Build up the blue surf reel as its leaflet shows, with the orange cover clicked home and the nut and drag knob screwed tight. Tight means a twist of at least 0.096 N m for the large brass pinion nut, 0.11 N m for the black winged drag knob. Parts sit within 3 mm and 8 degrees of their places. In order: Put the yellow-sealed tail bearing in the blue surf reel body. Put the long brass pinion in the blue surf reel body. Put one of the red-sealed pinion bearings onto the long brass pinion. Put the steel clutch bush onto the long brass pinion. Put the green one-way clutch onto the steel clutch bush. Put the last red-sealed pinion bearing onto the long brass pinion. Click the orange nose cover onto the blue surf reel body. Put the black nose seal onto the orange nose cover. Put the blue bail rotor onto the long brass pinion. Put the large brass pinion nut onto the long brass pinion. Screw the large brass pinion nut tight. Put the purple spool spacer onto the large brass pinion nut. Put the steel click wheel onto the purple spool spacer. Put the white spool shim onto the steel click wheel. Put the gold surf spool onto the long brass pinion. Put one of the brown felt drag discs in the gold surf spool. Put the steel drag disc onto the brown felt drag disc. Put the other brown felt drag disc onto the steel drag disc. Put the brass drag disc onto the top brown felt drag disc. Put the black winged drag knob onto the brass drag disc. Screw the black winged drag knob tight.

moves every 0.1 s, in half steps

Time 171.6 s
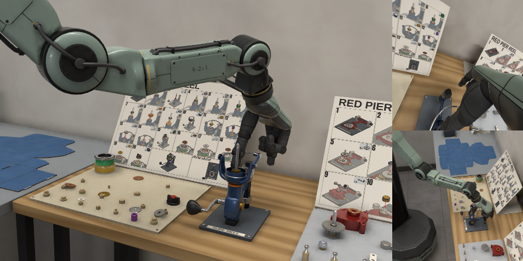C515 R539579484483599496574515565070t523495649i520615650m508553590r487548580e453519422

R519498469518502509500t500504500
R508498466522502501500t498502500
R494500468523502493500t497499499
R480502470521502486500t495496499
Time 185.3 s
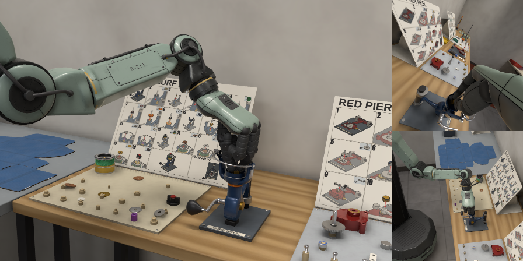C515 R526577469506600506585498448000t512548647i523563648m508553580r487550571e430533424

R496532502498514503500t508499501i499504501m500500503r500499503
Rm500500503
R497532500499502502500r500500502
Rt508501501i500501501
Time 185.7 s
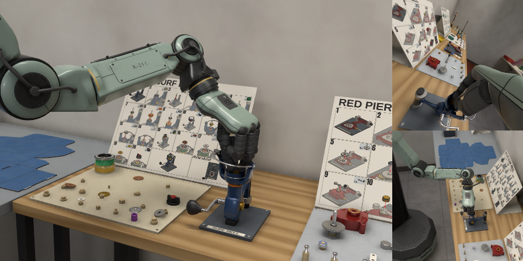C515 R526577469507600505580497441000t512548647i523564648m508553584r487549574e431532425

Rt508505499i500497499m500500498r500501498
Rt508506499i500496499m500500496r500500497
R497530500t508504499i500498499r500500497
R497520500t508504500m500500496r500501497
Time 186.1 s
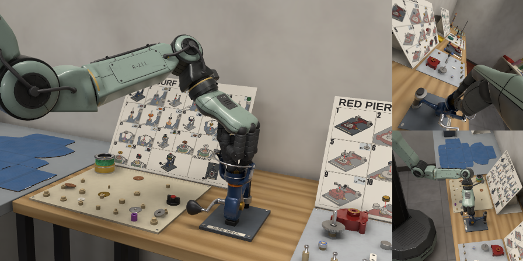C515 R526577469508600505580497441000t512548647i523564648m508553581r487549572e431532425

R497504500m500500496r500501497
R497478500t508506499i500496499r500501497
R499452502t507507498i501494498m500501498r500501498
R500430503t504503500i500498500
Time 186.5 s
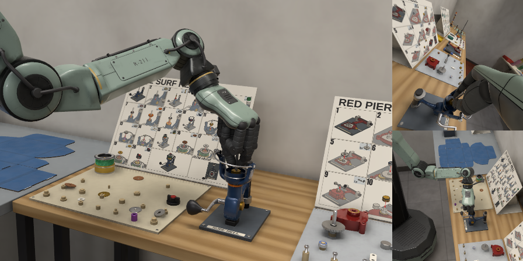C515 R526574469506600504580498440000t516547648i522566649m508553577r487551569e431532426

R500428503t502502500i500499500m500501501r500500501
R500444503m500500503r500499502
R502464501t501502499i500499499m500499504r500499503
R502482501t502500500m500499504r500499504
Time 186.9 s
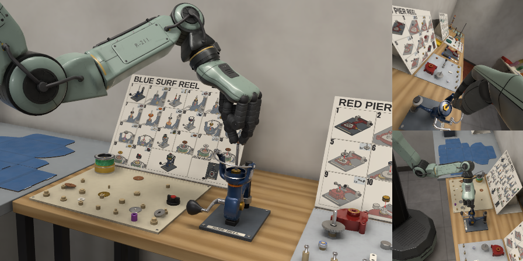C515 R526560469506600505580498440000t518548648i522565649m508553579r487550570e433530427

Rt502496501i500503501m500499506r500499507
Rr500499507
Rr500499506
Rm499500505
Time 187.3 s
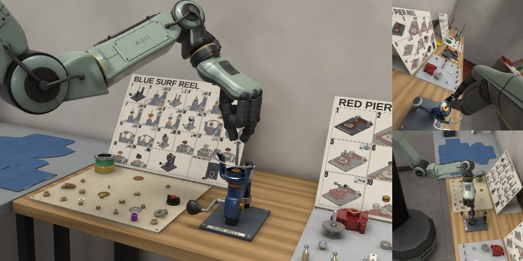C515 R526560469506600505580498440000t519544649i522568650m508552585r487549578e433530428

Rt500494501i499508502
Rt499477503i497527503
Rt499458502i497543501
Rt501455499i499545497
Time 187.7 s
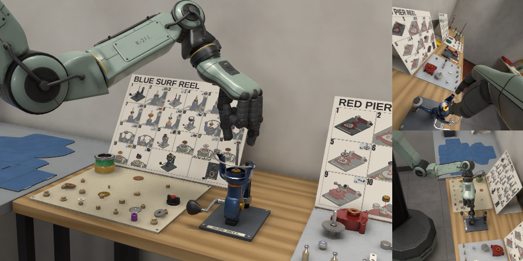C515 R526560469506600505580498440031t519523652i520594653m507552589r487549579e433530428

Rt501464495i500531495
hold
hold
hold
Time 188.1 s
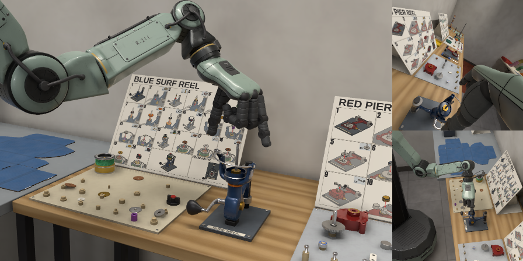C515 R526560469506600505580498440079t520489648i520622649m507552589r487549579e433530428

Rt500499500
hold
hold
R502500501500494500500
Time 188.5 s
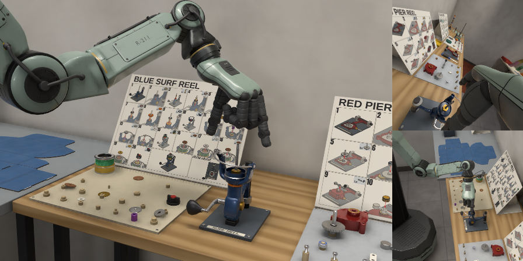C515 R526560469506600505581498441081t520487647i520622649m507552589r487549579e433530428

R505500504500488500500
R508500506500480500500
R511498509501474498500
R514498508501472498500
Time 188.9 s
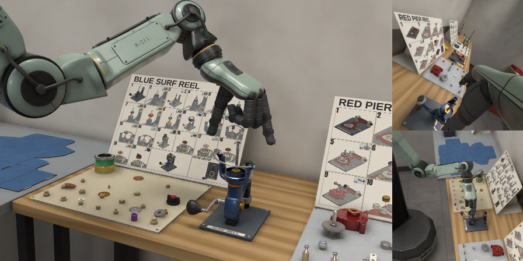C515 R528560471506600506589498455081t520487647i520622649m507552589r487549579e433531426

R514500508501472498500
R511500509501470498500
R511500509502470497500
R512500507502472497500
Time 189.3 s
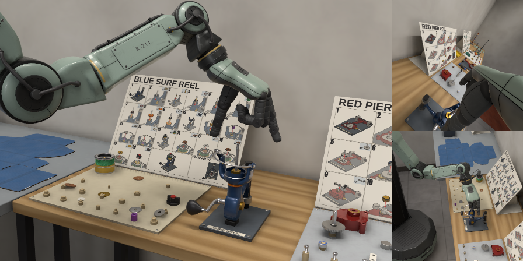C515 R531560473505600507597496476081t520487647i520622649m507552589r487549579e432533423

R512500507501472498500
R514500508501470498500
R514500508501470498500
R513500510502472497500
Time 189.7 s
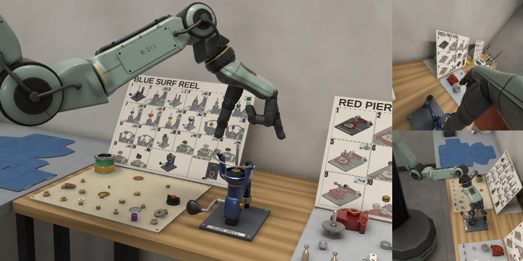C515 R534560475505599509600495499081t520487647i520622649m507552589r487549579e434533420

R511498509502472497500
R512500507501472498500
R514500508503472500500
R514500508503470500500
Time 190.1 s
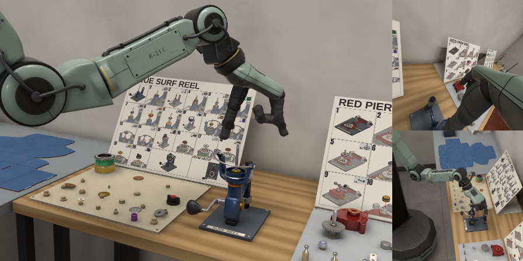C515 R536560477503599511598495521081t520487647i520622649m507552589r487549579e436533418

R513498510501470498500
R511498509502472497500
R511500509502472497500
R512500507501472498500
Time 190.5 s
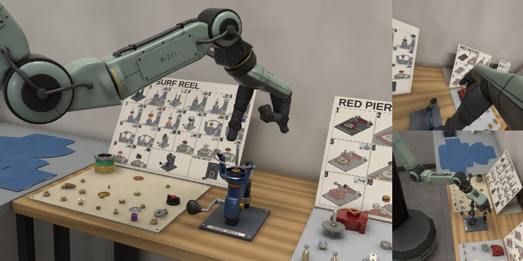C515 R539560479502599512590493543081t520487647i520622649m507552589r487549579e439531416

R514498508501470498500
R514500508503470500500
R514502508503472500500
R513498510501472498500
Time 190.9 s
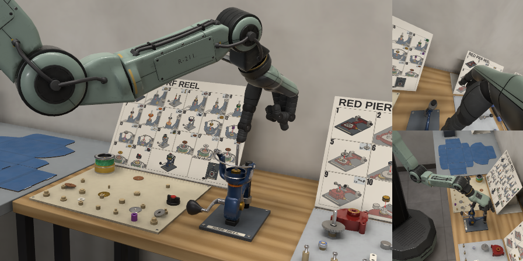C515 R542560481500599513578492562081t520487647i520622649m507552589r487549579e445527416

R511500509501472498500
R514500508501472498500
R514508508501472498500
R511534506503478500500
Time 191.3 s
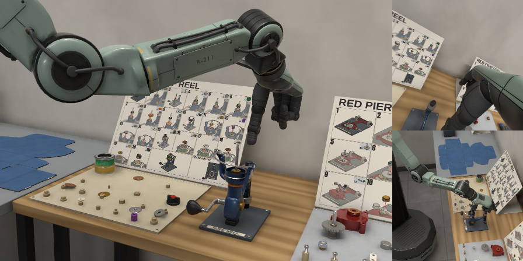C515 R545561483499599513563490577081t520487647i520622649m507552589r487549579e452522416

R505560504503488500500
R500560503500494500500
R500542500
R499522494
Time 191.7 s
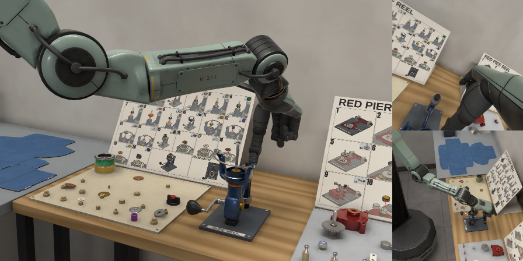C515 R545573484497599514559491580081t520487647i520622649m507552589r487549579e453521416

R499506489
R498500483
R497500480
R495502481
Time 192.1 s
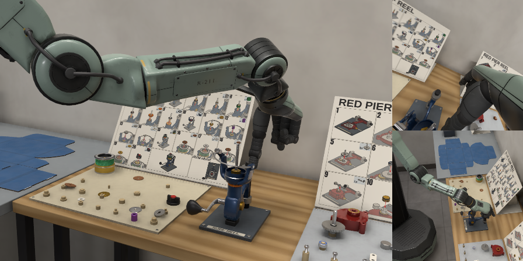C515 R545573480498599514559490580081t520487647i520622649m507552589r487549579e452523414

R492500484
R488500483
R483500479
R476500479
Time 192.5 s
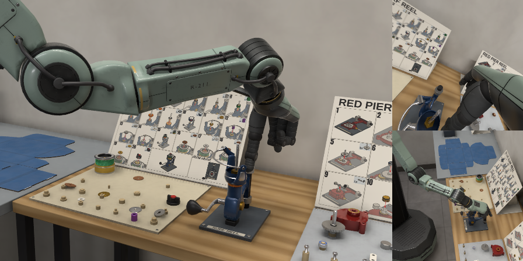C515 R542573476498599514559490580081t520487648i520622649m507552589r487549579e449526411

R468500483
R464500490
R461500498
R463500509
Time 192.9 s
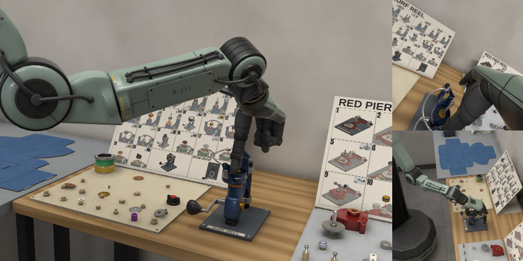C515 R534573474498599514559490580081t520487648i520622649m507552589r487549579e442532409

R465500519
R472502524
R480502523
R489500514
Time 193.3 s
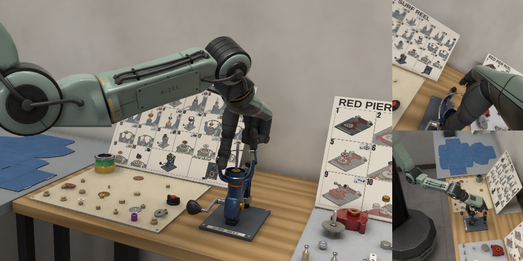C515 R528573479498599514559490580081t520487648i520622649m507552589r487549579e438534410

hold
hold
hold
R497500508
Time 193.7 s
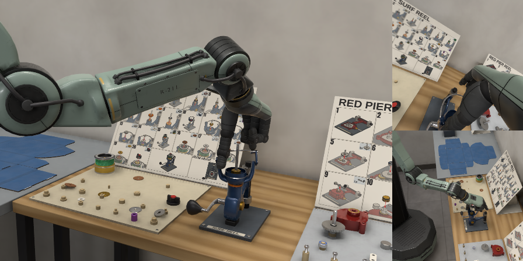C515 R528573479498599514559490580081t520487648i520622649m507552589r487549579e437534410

R495500516
R497500518
R497500513
R500500507
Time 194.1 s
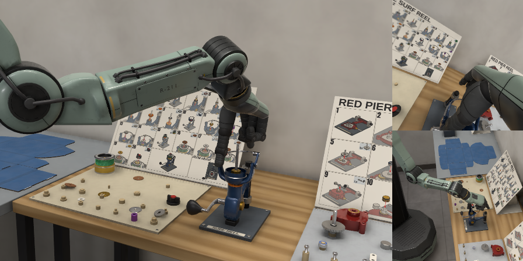C515 R527573482498599514559490580081t520487647i520622649m507552589r487549579e437534411

R500500500
R500500493
R500500487
R500498490
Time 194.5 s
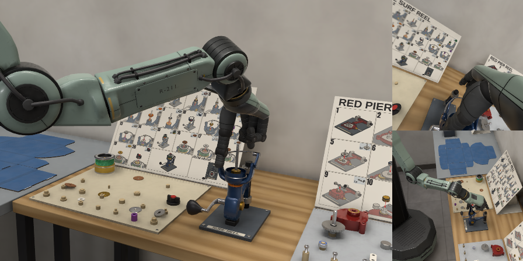C515 R527573481498599514559490580081t520487647i520622649m507552589r487549579e437534411

hold
hold
hold
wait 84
R500482500
